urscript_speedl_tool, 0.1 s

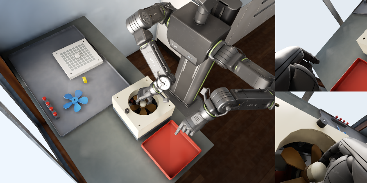R 78 1021 561, 0 100 1, -99 0 -10, 25, tips 13 13 104, 13 66 105, 6 36 62, -8 34 55, -18 33 50. L 240 849 355, 0 100 0, 88 0 47, 61, tips 13 11 103, 13 -89 104, 5 -36 63, -8 -33 56, -18 -33 50. Base. Camera 1138, 4 85 52, 100 -5 0

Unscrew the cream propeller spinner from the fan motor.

speedl(in_tool([0.003, -0.003, -0.003, 0.00, 0.00, 0.00]), a=5) # right
rq_move(201) # right
set_thumb([0.000, 0.060, 0.000]) # right
set_index([0.000, -0.020, 0.000]) # right
set_middle([0.000, 0.000, 0.000]) # right
set_ring([0.000, 0.000, 0.000]) # right
set_little([0.000, 0.000, 0.000]) # right
speedl(in_tool([0.000, 0.000, 0.000, 0.00, 0.00, 0.00]), a=5) # left
rq_move(63) # left
set_thumb([0.000, 0.000, 0.000]) # left
set_index([0.000, 0.000, 0.000]) # left
set_middle([0.000, 0.000, 0.000]) # left
set_ring([0.000, 0.000, 0.000]) # left
set_little([0.000, 0.000, 0.000]) # left
set_base([0.000, 0.000, 0.00])
